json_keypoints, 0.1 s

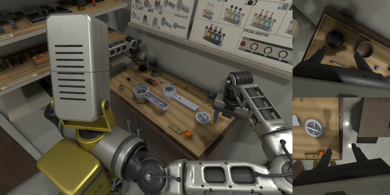R 399 -321 130, 0 0 -100, -1 -100 0, 63. L 676 292 79, 37 -1 -93, -1 -100 0, 86. Base. Camera -109 -347 683, 58 47 -67, 56 -82 -9
{"right": {"points": [399.4, -321.1, 250.0, 399.6, -279.4, 130.0, 399.1, -362.7, 129.9]}, "left": {"points": [632.0, 292.7, 190.3, 676.0, 239.3, 78.9, 676.6, 344.9, 78.6]}, "base": [0.0, 0.0, 0.000]}

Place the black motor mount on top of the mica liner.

{"right": {"points": [399.4, -321.2, 249.9, 399.5, -279.4, 130.0, 399.0, -362.8, 129.9]}, "left": {"points": [641.7, 311.2, 182.7, 691.7, 258.6, 73.5, 691.4, 364.2, 73.5]}, "base": [-0.2, 0.0, 0.000]}
